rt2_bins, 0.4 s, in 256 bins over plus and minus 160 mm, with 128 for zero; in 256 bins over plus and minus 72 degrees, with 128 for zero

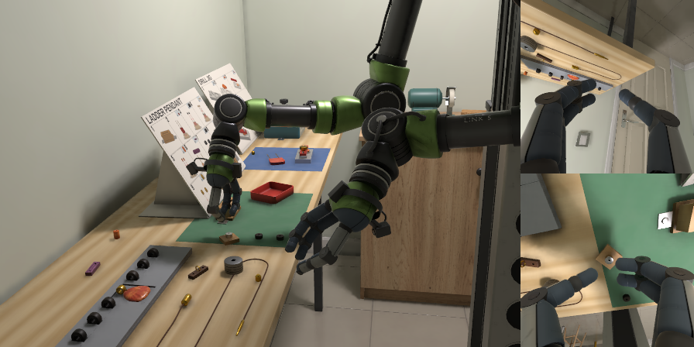R 490 -5 57, 0 -1 -100, -9 -100 1, 22, tips 0 -20 130, 12 18 131, -12 19 131. L 261 319 142, 68 18 -71, -35 93 -10, 32, tips 0 25 145, 12 -24 147, -12 -24 146. Base. Camera 125 1087 542, 23 -92 -32, -97 -23 -5

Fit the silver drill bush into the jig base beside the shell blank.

0 128 128 128 128 128 128 210 128 128 128 128 128 128 128 128 128 128 128 128 128 128 128 189 128 128 128 128 128 128 128 128 128 128 128 128
